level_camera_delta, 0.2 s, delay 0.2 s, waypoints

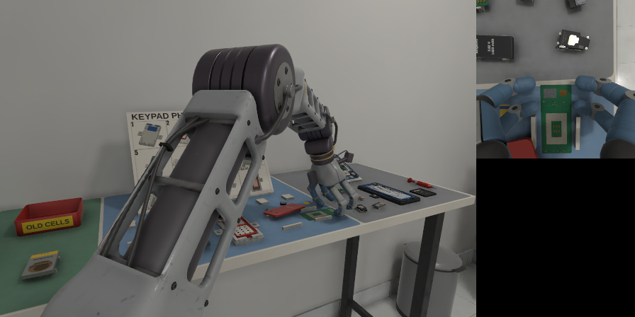R 266 312 728, 32 94 12, 38 -1 -92, 48, tips 18 -32 131, 18 32 130, -18 32 130, -18 -32 130. Base. Camera 323, 0 23 97, 100 0 0

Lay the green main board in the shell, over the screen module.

R500506500501500500501t500501500i500500500m500500500r500500500 B500500500
